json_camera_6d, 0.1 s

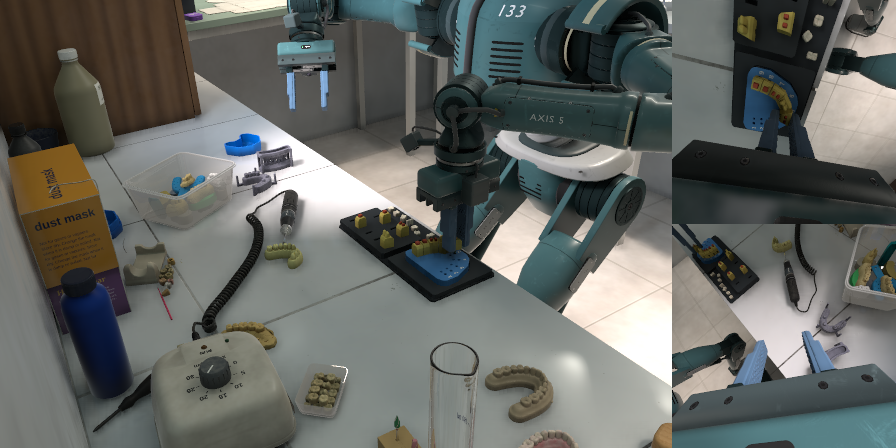R -53 -232 1171, 4 99 -17, -100 4 4, 50. L 175 23 884, 6 86 50, 86 -30 41, 15. Base. Camera 515, -6 -87 -49
{"right": {"position": [-0.053, -0.232, 1.171], "rotation": [-0.046, -0.166, -0.985, -0.998, 0.044, 0.040], "gripper": 0.050}, "left": {"position": [0.175, 0.023, 0.884], "rotation": [-0.503, -0.405, 0.764, 0.862, -0.297, 0.411], "gripper": 0.015}, "base": [0.000, 0.000, 0.000]}

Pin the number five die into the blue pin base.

{"right": {"position": [-0.053, -0.232, 1.171], "rotation": [-0.046, -0.166, -0.985, -0.998, 0.044, 0.040], "gripper": 0.050}, "left": {"position": [0.175, 0.027, 0.887], "rotation": [-0.503, -0.405, 0.764, 0.862, -0.297, 0.411], "gripper": 0.000}, "base": [0.000, 0.000, 0.000]}
